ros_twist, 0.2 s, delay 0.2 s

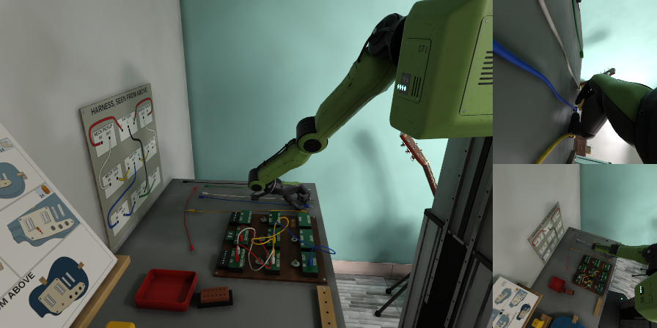R 176 -443 801, -62 51 -60, -69 -72 10, 9, tips 15 30 105, 18 65 107, 6 44 74, -10 40 66. Base. Camera 490 572 1412, -8 -92 -38, -100 9 -2

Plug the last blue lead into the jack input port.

twist: {linear: {x: 0.001, y: -0.001, z: 0.004}, angular: {x: 0.00, y: 0.00, z: 0.00}}
gripper: {position: 0.003}
thumb: {thumb_x: -0.020, thumb_y: 0.022, thumb_z: -0.007}
index: {index_x: 0.000, index_y: -0.012, index_z: 0.000}
middle: {middle_x: 0.000, middle_y: 0.000, middle_z: 0.000}
ring: {ring_x: 0.000, ring_y: 0.000, ring_z: 0.000}
cmd_vel: {linear: {x: 0.000, y: 0.000}, angular: {z: 0.00}}
